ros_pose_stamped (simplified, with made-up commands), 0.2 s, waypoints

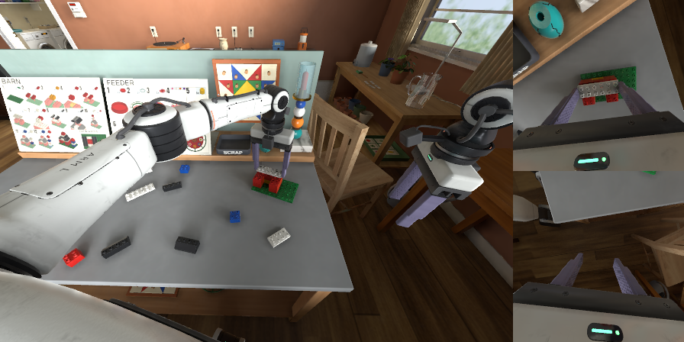R 498 -239 147, 0 0 -100, 100 -2 0, 73. L 617 119 70, 0 -1 -100, -11 -99 1, 95. Base. Head 17 44. Camera 149 25 514, 69 21 -69, 30 -95 0
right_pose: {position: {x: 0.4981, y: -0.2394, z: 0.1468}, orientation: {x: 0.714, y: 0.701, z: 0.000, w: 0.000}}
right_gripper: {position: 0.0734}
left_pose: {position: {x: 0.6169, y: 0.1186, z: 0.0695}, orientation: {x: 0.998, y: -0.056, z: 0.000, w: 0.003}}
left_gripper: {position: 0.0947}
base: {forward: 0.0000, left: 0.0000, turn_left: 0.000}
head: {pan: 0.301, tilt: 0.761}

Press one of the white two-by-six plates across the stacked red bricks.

right_pose: {position: {x: 0.4981, y: -0.2396, z: 0.1467}, orientation: {x: 0.714, y: 0.700, z: 0.000, w: 0.000}}
left_pose: {position: {x: 0.6167, y: 0.1185, z: 0.0688}, orientation: {x: 0.998, y: -0.055, z: 0.000, w: 0.003}}
left_gripper: {position: 0.0850}
head: {pan: 0.300, tilt: 0.761}
